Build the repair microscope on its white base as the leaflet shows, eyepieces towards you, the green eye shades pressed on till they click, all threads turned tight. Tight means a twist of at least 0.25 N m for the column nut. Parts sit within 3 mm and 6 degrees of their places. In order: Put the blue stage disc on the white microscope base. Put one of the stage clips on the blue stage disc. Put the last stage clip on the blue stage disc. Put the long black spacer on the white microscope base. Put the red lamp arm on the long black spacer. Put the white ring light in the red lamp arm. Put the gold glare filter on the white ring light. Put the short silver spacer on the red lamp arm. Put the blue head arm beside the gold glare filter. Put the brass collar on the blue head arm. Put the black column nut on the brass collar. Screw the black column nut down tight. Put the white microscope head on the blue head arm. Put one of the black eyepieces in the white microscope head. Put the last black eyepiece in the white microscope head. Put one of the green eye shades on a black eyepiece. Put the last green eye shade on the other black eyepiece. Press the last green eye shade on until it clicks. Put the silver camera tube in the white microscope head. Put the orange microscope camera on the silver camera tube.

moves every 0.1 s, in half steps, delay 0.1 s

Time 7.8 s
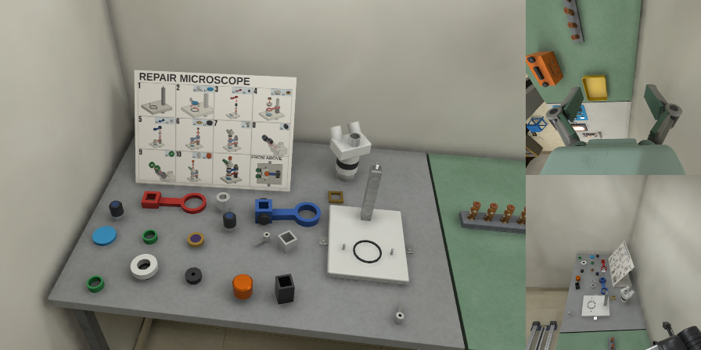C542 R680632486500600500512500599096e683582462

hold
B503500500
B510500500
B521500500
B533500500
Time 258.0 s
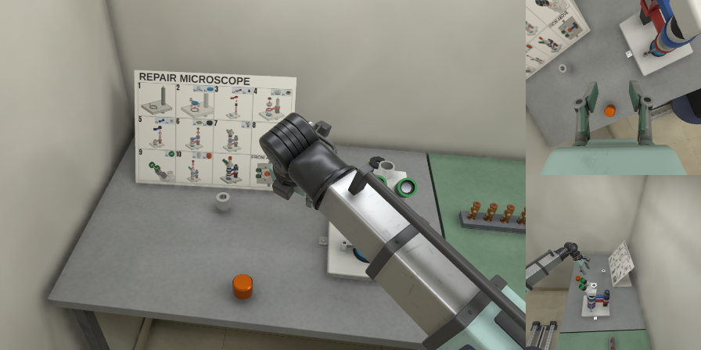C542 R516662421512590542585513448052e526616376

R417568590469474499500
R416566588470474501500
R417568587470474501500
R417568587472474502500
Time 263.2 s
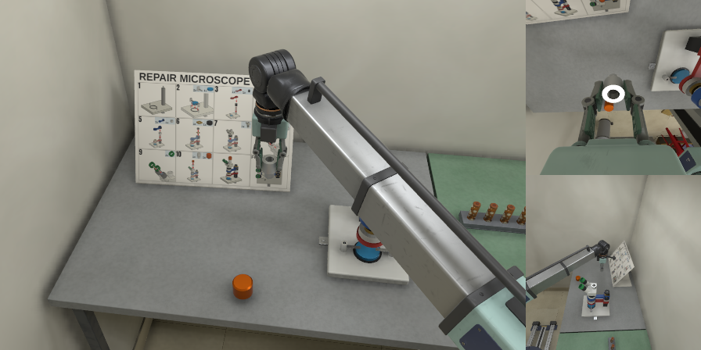C542 R506667451499600500599501487032e519614429

R607416459
R609420457
R613424456
R617428455
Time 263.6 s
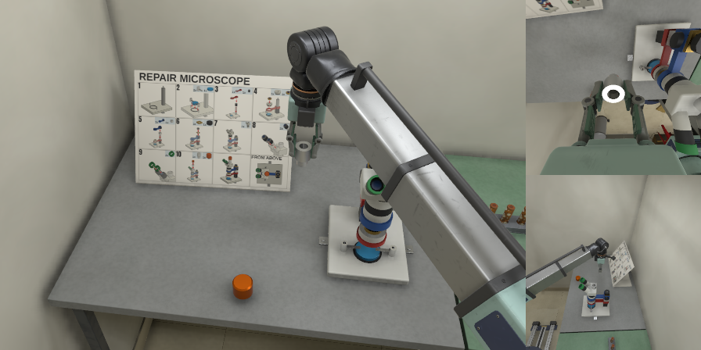C542 R524653444499600500599501487032e535602422

R619434453
R619438453
R614446455
R607454459
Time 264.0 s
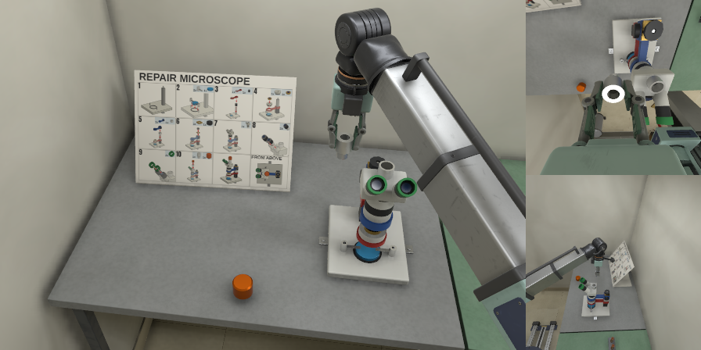C542 R543641437499600500599501487032e553593415

R591470465
R571486473
R544510483
R521528491
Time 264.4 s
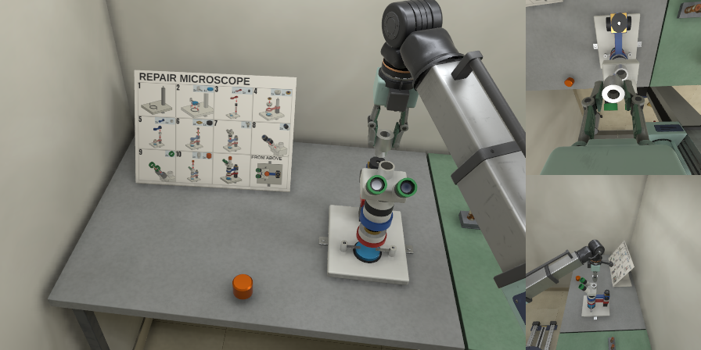C542 R559635430499600500599501487032e567588408

R506530497500498500500
R500518500
hold
hold
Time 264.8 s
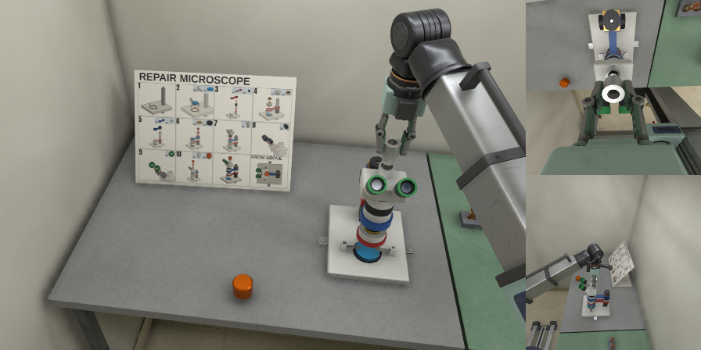C542 R562639429500600500599500488032e569591407

hold
R500504500501502499500
R500508500
R500512500501504499500
R500514500
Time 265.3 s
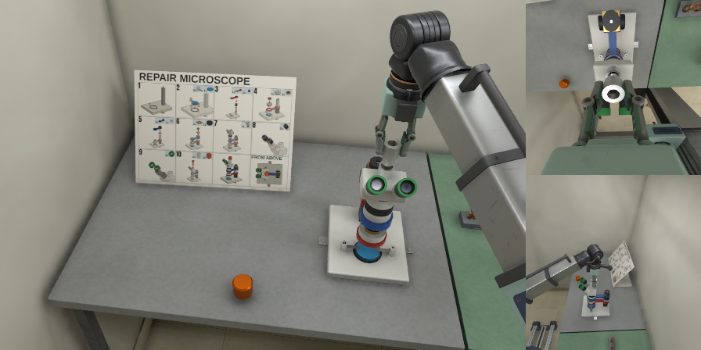C542 R562640429500600501599500487032e569592407

R500514500
R500512500
R500512500
R500512500
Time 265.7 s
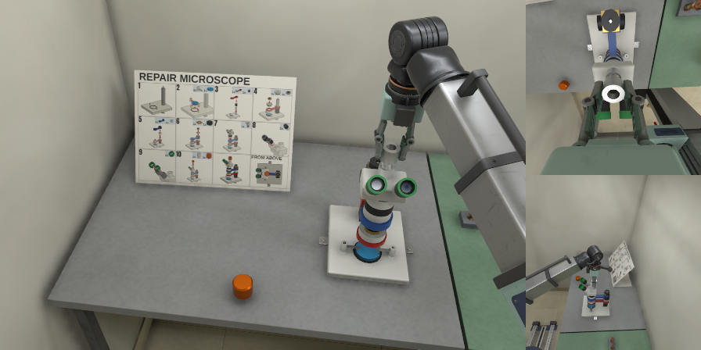C542 R562642429500600501599500486032e569594406

R500512500
R500512500
R500514500
R500514500
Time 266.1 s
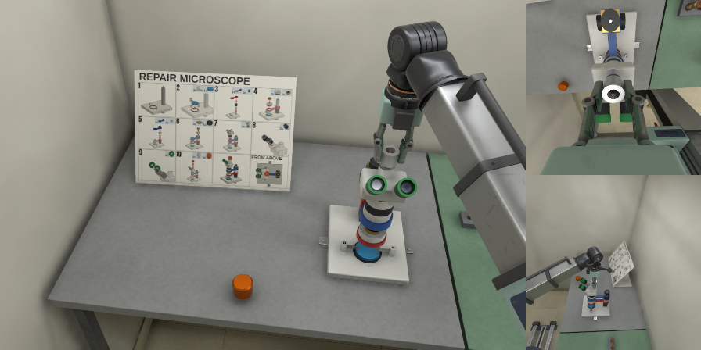C542 R562644429500600501599500486032e569596406

R500514500
R500512500
hold
hold
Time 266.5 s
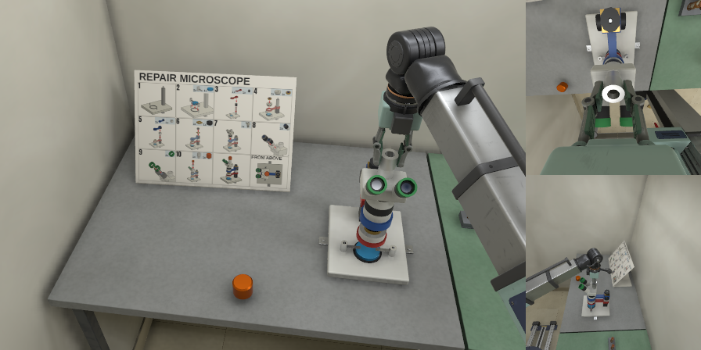C542 R562646429500600501599500486032e569598406

R500500500
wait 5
R500500500500500500511
hold
hold
hold
hold
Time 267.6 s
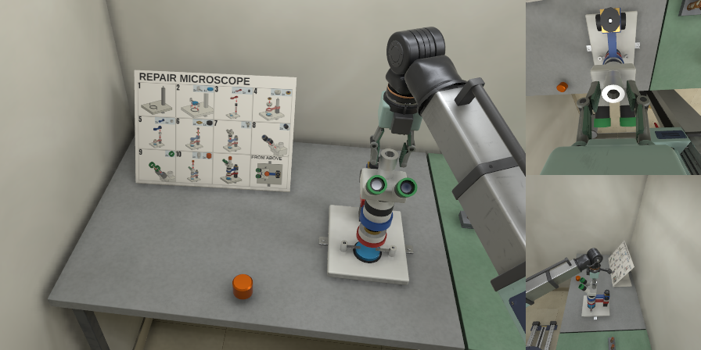C542 R562646429500600501599500486044e569598406

hold
R499474499500500500518
R499450499
R493434496
R485440493503500500500
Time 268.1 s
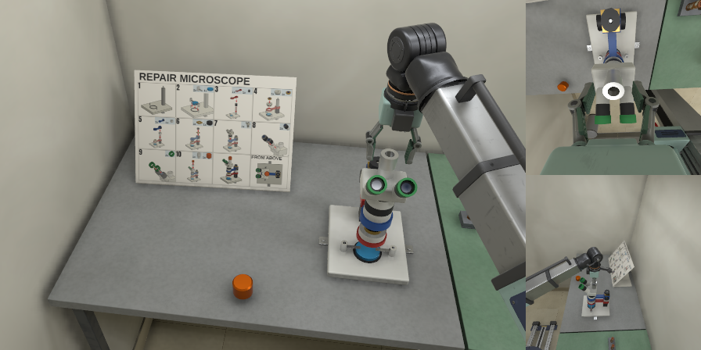C542 R562643429500600501599500486062e569595406

R455460482
R424482467504500499500
R395502456504498499500
R377518449507498499500
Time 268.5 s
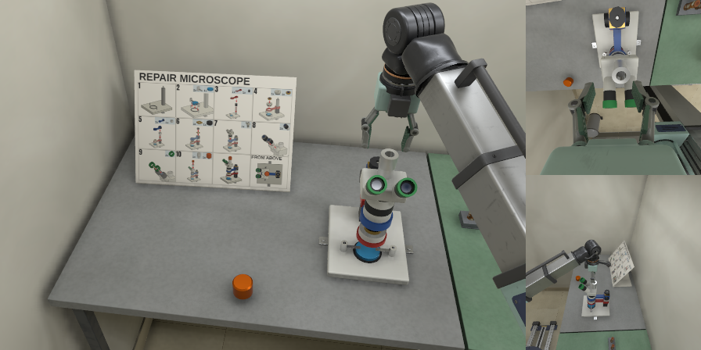C542 R556635427500600502599500486062e564588404

R373534447
R373550447507500502500
R380566452507500502500
R387582453508500500500
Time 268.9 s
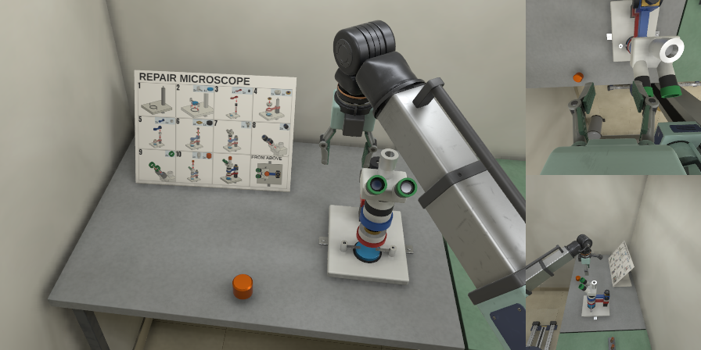C542 R536640418501600506599500487062e546592395

R395594456507500499500
R403602459507500499500
R409608462508500500500
R415614465508500500500
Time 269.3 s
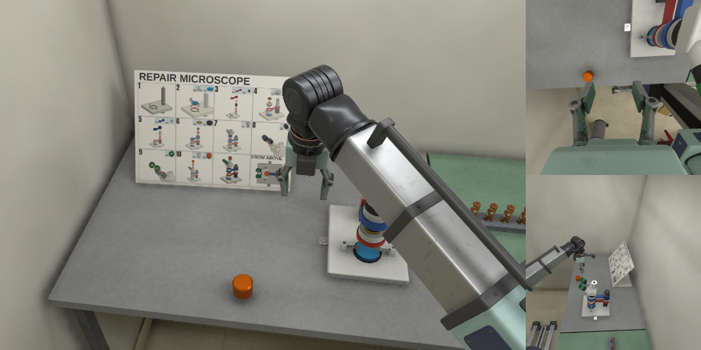C542 R516656410502599511599499486062e528609384

R417618465508500500500
R420620468
R423620468506498500500
R426620468506498500500
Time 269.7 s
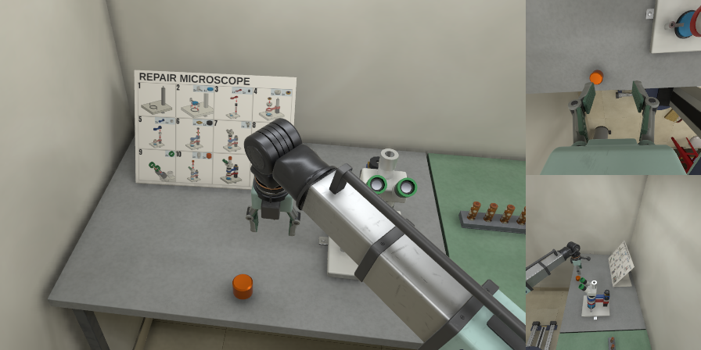C542 R504673405503599515599500486062e519621378

R431616471506498500500
R443606475506500500500
R462590484506500500500
R480570491
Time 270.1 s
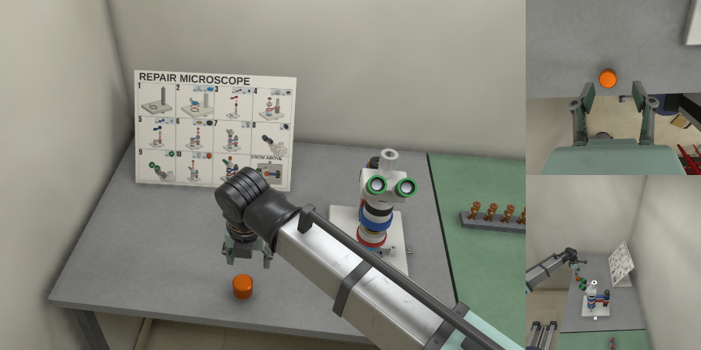C542 R492693401503598518599500487062e509638373

R493544496
hold
R500506500
hold
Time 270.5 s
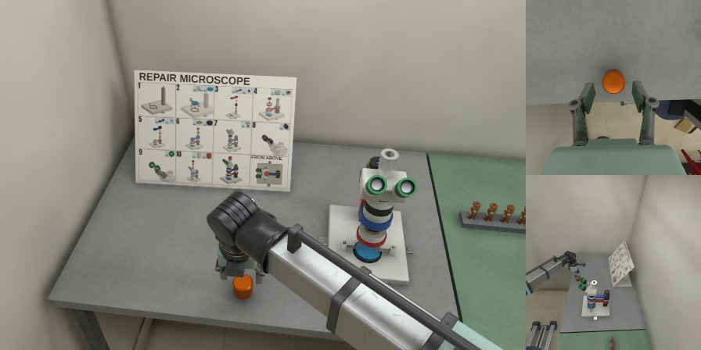C542 R490702400503598520599500487062e507646371

hold
R500522500
R500544500
R500560500
R500554500
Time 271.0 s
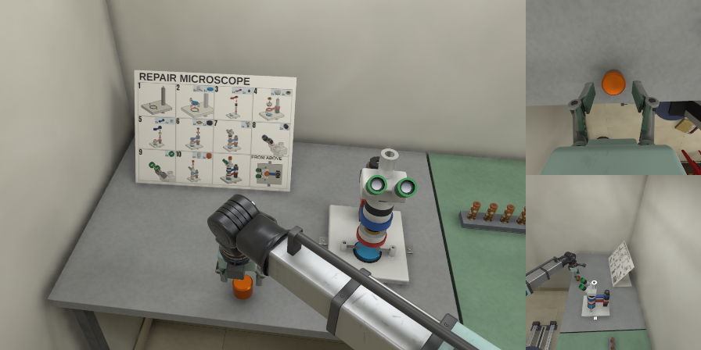C542 R490705400503598520599500487062e507649371

R501536499
hold
hold
R500502500
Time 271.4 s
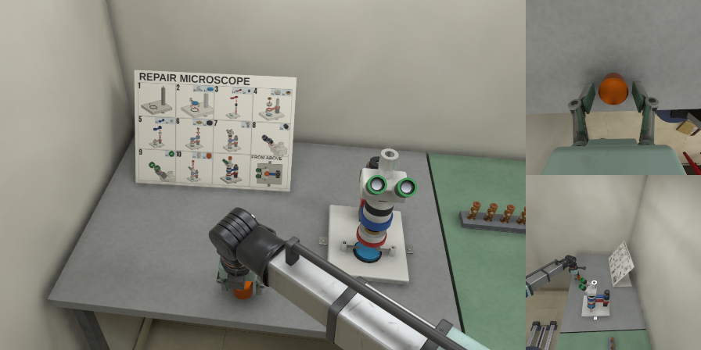C542 R490712399503598520599500487062e507655371

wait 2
R500500500500500500460
R500500500500500500460
R500500500500500500460
R500500500500500500460
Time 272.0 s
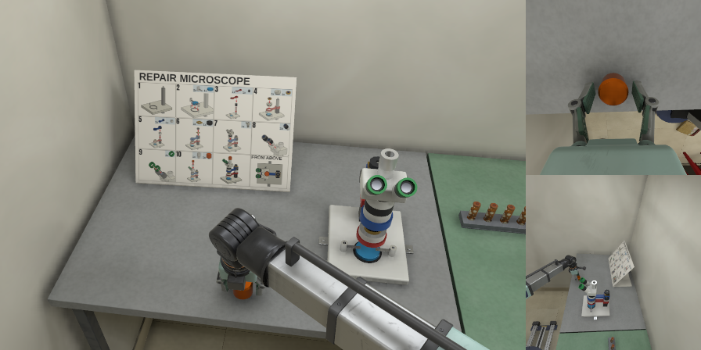C542 R490712399503598520599500487061e507655371

R500500500500500500460
R500500500500500500490
R500500500500500500490
R500500500500500500490
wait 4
R500474500
R501448501
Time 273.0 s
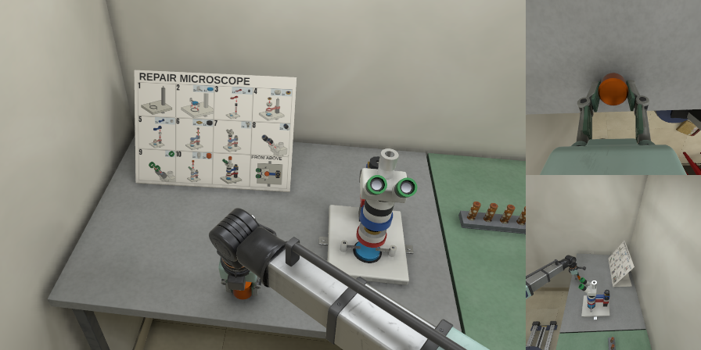C542 R490712399503598520599500487042e507655371

R510422510
R521410522
R536402538
R547394549
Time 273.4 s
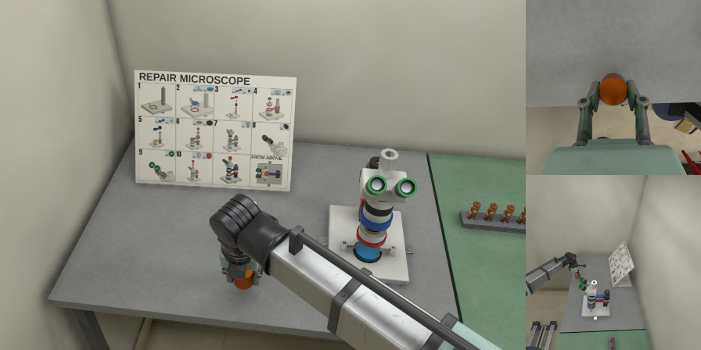C542 R492700402503598520599500487042e509643374

R555388558
R559388562
R561388564
R562390562
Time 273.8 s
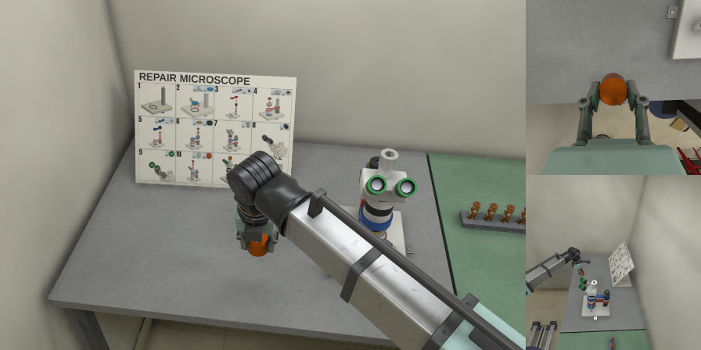C542 R499684409502598520599500487042e515631380

R565392560
R571392557
R575394553
R582396549
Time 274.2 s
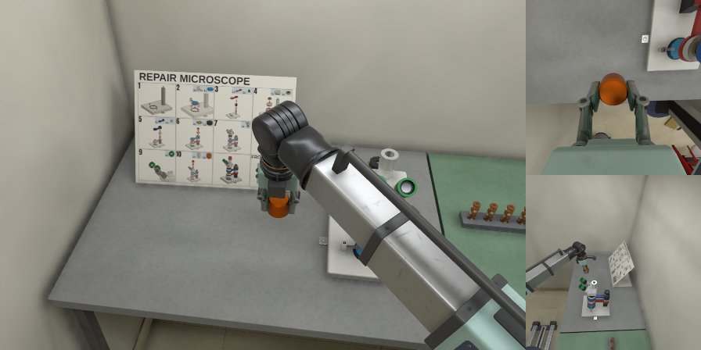C542 R510666419502598520599500487042e524616389

R588400543
R595404536
R604410528
R611418518
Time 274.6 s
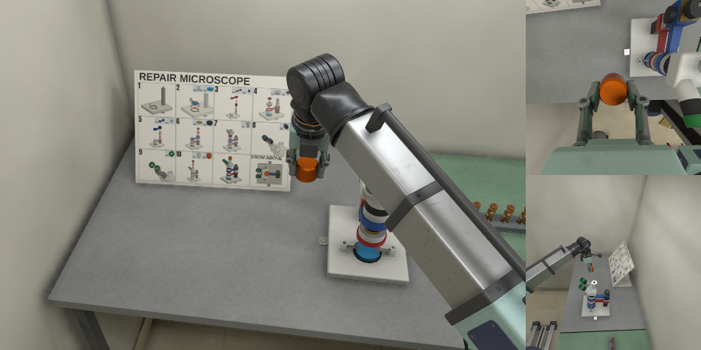C542 R524649427502598520599500487042e535601396

R619426509
R622434500
R619442497500502497500
R609452496
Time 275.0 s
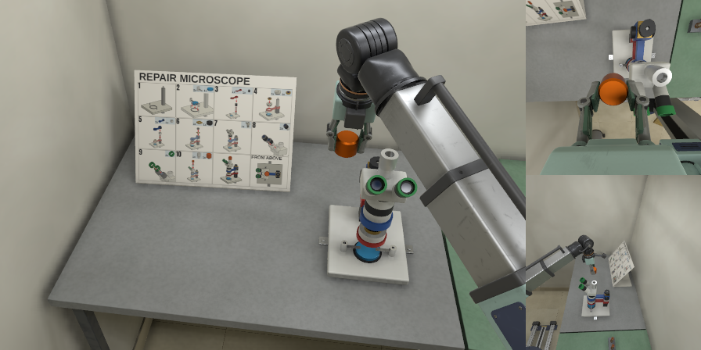C542 R543636429502598520599500487042e552590397

R591468497
R571486496
R545510498
R521528499500500500500
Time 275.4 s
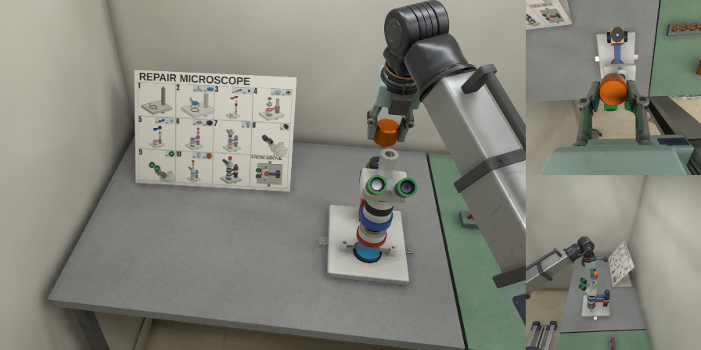C542 R559630429503598520599500486042e565585396

R507528502
hold
hold
hold
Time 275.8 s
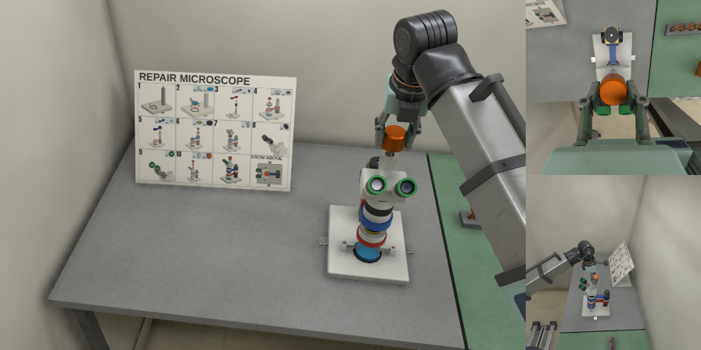C542 R562634429503598520599499486042e568588396

R499500499
R499504499
R500508500
R500512500
R500514500
R500514500
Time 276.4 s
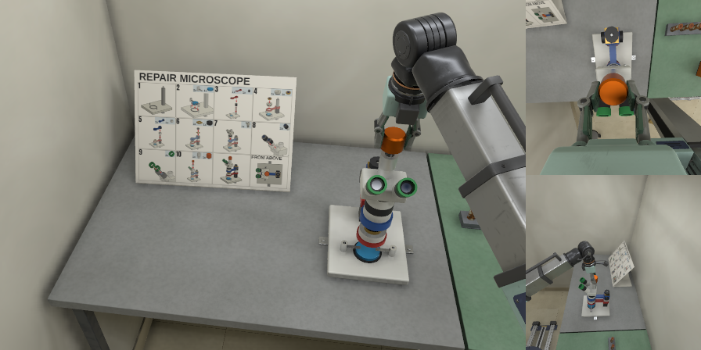C542 R562635429503598520599500486042e568589396

R500514500
R500514500
R500512500
R500512500
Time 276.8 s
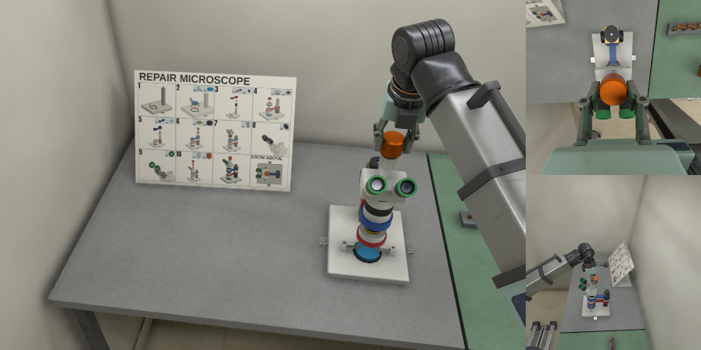C542 R562638429503598520599500486042e568592396

R500512500
hold
hold
hold
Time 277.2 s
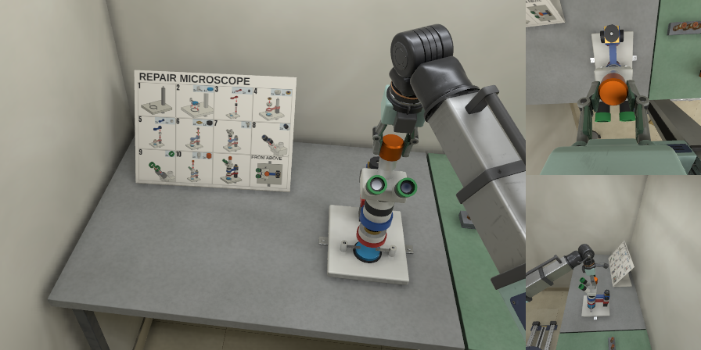C542 R562639429503598520599500486042e568593396

R500504500500500500510
hold
hold
hold
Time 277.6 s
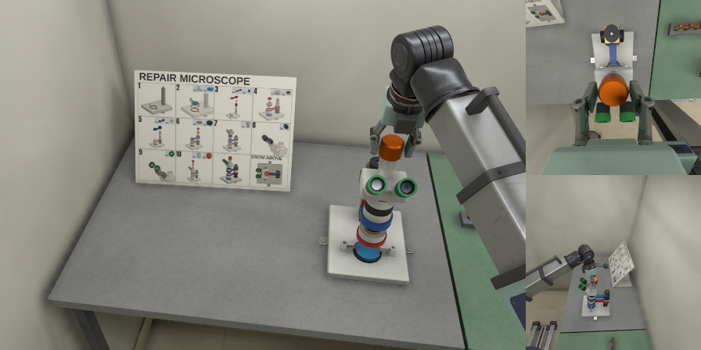C542 R562640429503598520599500486052e568593395

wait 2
R500478494500500500540
R499456490500500500540
R499436484503500500540
R500430480507500502540
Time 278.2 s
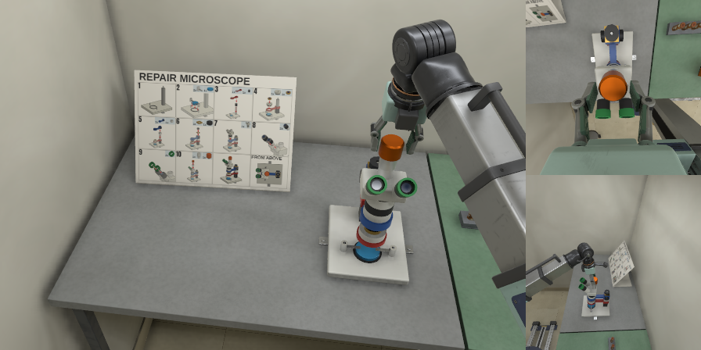C542 R562634427503598520599500487072e568589394

R508438465511500503524
R520448445514500506500
R534458423520500509500
R542466408524500510500
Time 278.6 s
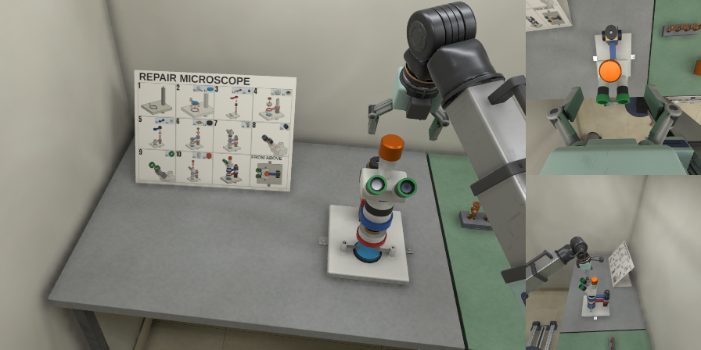C542 R563626421501597526599503487096e570583388

R543472406524500510500
R539478413521500508500
R531484431515500505500
R525488448511500503500
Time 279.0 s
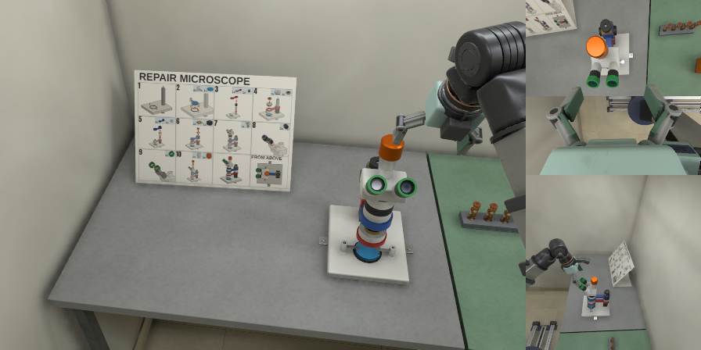C542 R570621407496592538599510487096e579582367

R515492469
hold
R502498496
hold
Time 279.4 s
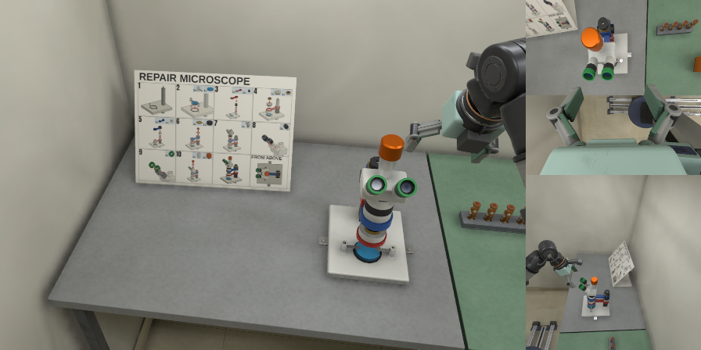C542 R573620401495591542599512488096e583583358

hold
hold
hold
hold
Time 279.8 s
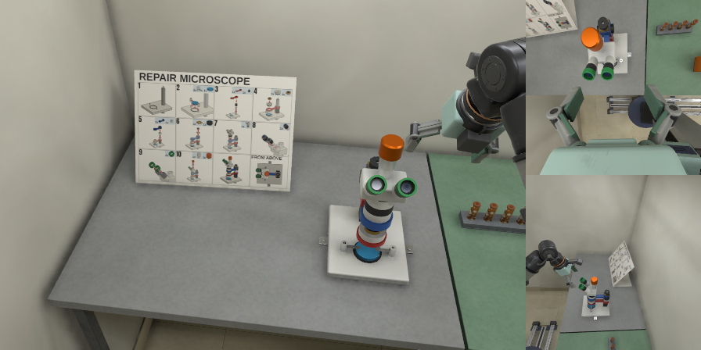C542 R573620401495591542599511488096e583582358

hold
hold
hold
hold
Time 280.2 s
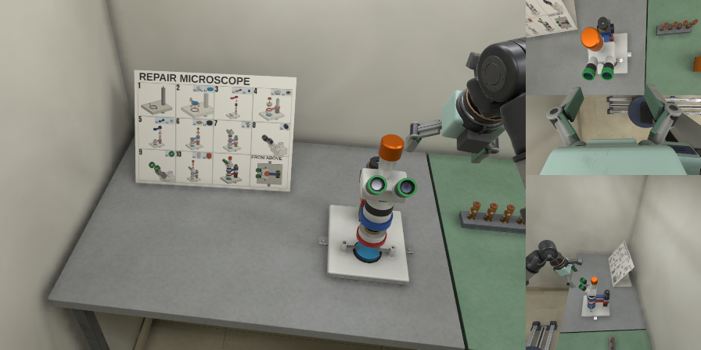C542 R573620401495591542599511488096e583582358

done
